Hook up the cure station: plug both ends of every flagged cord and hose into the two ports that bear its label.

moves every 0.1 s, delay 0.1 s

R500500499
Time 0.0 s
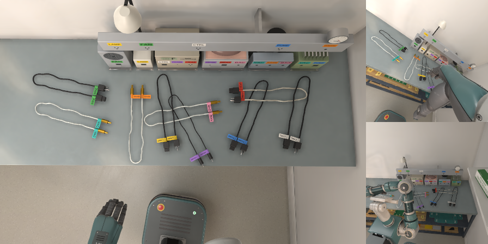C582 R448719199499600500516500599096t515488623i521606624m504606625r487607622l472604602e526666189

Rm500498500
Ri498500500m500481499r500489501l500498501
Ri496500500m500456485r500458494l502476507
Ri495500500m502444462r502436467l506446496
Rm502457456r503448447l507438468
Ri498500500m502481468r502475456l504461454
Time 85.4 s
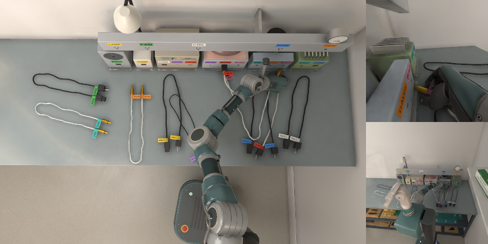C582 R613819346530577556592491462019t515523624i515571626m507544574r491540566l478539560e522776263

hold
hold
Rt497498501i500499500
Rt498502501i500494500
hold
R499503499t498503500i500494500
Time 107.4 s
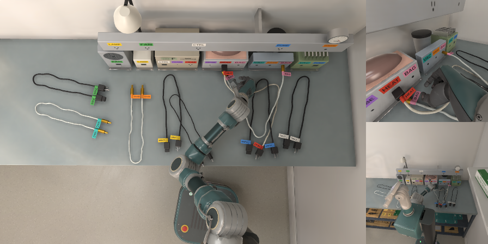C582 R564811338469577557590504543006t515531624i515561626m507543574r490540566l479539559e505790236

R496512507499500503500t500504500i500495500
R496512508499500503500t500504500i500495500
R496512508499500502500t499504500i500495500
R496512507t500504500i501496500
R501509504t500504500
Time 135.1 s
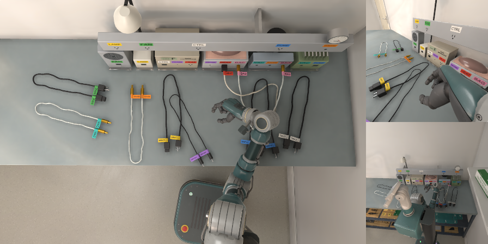C582 R537789292451584477446491583017t515524625i515569626m507544574r490540566l479539560e559799219

R489502486499481500500e536485499
R489503486499482500500e534484501
R489503486499482499500e532482504
R488504486499481499500e531480507
R488504486499481499500e529478509
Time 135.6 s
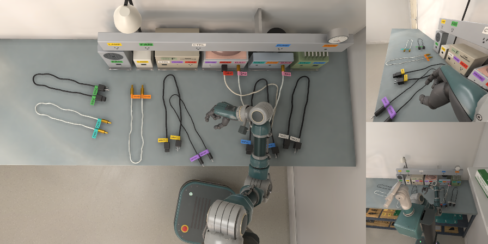C582 R532791284463584460420493559017t515524625i515569626m507544574r490540566l479539560e578791218

R488505485500481499500e526478510
R488505485500482499500e517483512
R488506485499482499500e510487514
R488507485499481499500e510486516
R488508485500481499500e507488517
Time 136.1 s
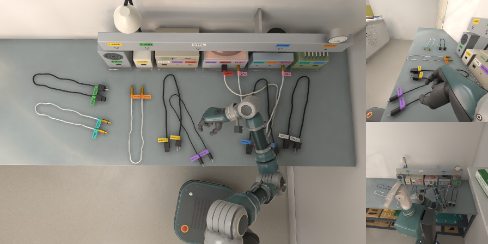C582 R527794276481584449404496528017t515524625i515569626m507544574r490540566l479539560e590781223

R488508485500482499500e501492517
R488509484500482499500e503488519
R488510484500481499500e503487520
R488511484500481499500e497492519
R488512484500481499500
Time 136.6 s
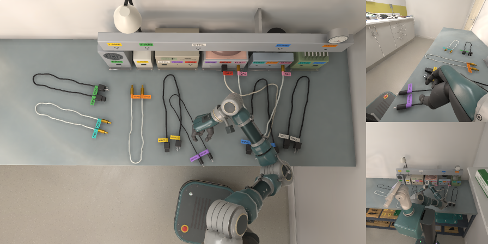C582 R522800267502584446400498493017t515524625i515569626m507544574r490540566l479539560e593775232

R488515484500482499500
R488516484500483499500e493495518
R490515486501485499500e498489520
R493512490501489499500e498491516
R496506494500494500500
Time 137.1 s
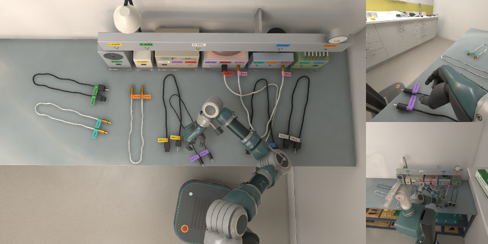C582 R517808260520584450407500462017t515524625i515569626m507544574r490540566l479539560e590772241

R498501497500498500500
hold
hold
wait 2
R499500500
R499501500
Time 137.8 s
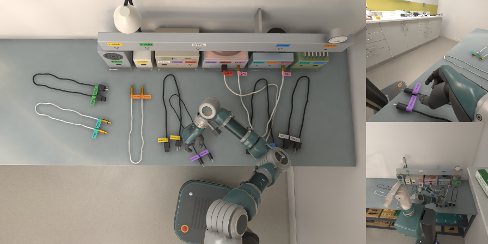C582 R517808259522584450409500459017t515524625i515569626m507544574r490540566l479539560e589771243

hold
hold
hold
R504505490500500502500
R509511480499500504500
R514518472498500505500
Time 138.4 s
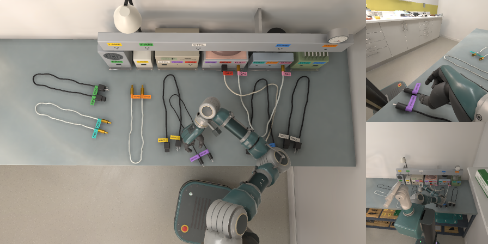C582 R517810258521584450409499459017t515524625i515569626m507544574r490540566l479539560e590772242

R515522470498500505500
R511522477499500504500
R505520488
R501512496
R499506499
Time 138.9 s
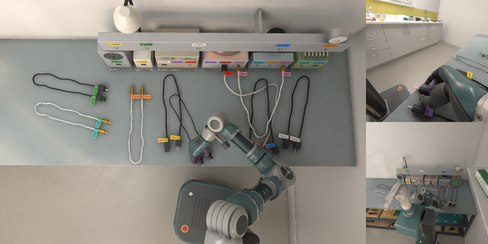C582 R523820246515584448409491460016t517525625i515569626m507544574r490540566l479539560e595775228

Rt496498500
Rt494497500
Rt492497500
Rt491496500
Rt493499501i500496500
Rt495502501i500494500
Ri500494500
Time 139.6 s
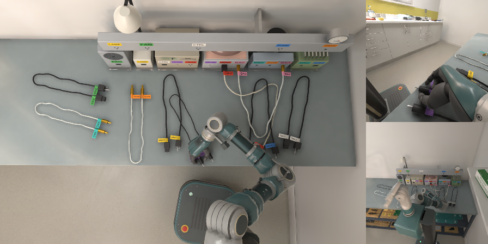C582 R523821246516584448409492459015t519526624i515569626m507544574r490540566l479539560e594775228

Rt495503500i500494500
Rt495504500i501494500
R499504497t495504500i501494500
Rt495504500i501494500
Rt495505500i501494500
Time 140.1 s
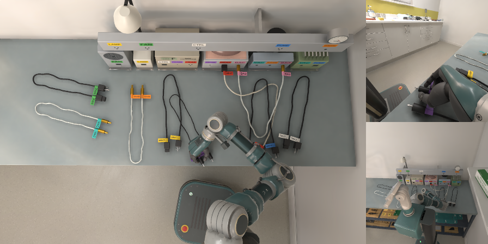C582 R523821246516584448409492459007t520529625i516559626m507544574r490540566l479539560e595775229

Rt495506498i501492497
Rt496517494i503481491m500500497r500500497l500500498
Rt498528488i505471484l501500497
Rt499531486i506470484m500500497r500500497
Ri506471485m500500497r500500497l501501497
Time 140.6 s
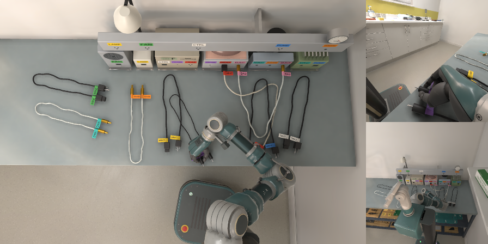C582 R523821246516584448409492459003t521531624i516556625m507544572r490540564l478539558e595775228

R499500498t498530487m500500497r500500497
R499497498m500500497l501500498
R499490499i506471484m500500497r500500497l500500498
R499482500500501500500t498523491i505477489m500500497l500500498
R500475502500504500500t497515495i503485494m500500497r500501497l500500498
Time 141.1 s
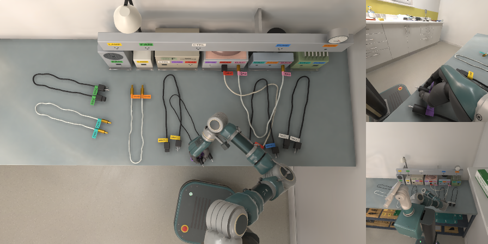C582 R523819246515584448409491459003t520532624i516556625m507544568r490540560l479540555e595775228

R501472504500506500500t497513496i503487495m500500497r500501497l500501498
R500481502m500500497l500501498
Ri502486495r500501498
Rt501515496m500501498r500501499l500501499
R499500500r500502499
